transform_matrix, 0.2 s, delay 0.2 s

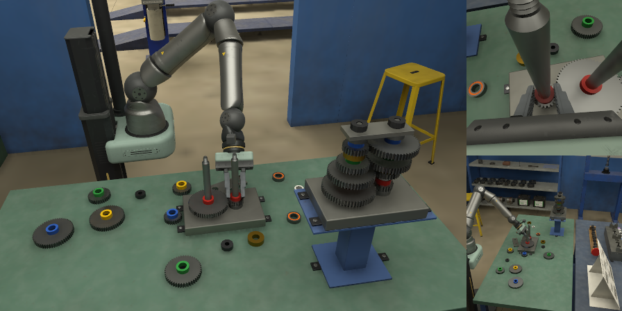R 305 -472 71, -9 -71 -70, -99 12 0, 32. Base. Camera 170 -1362 797, 12 83 -55, 99 -16 -2
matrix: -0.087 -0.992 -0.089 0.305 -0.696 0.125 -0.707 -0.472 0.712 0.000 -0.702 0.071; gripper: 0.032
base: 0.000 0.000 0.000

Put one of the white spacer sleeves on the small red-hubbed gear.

matrix: -0.087 -0.992 -0.089 0.306 -0.696 0.125 -0.707 -0.470 0.712 0.001 -0.702 0.071; gripper: 0.051
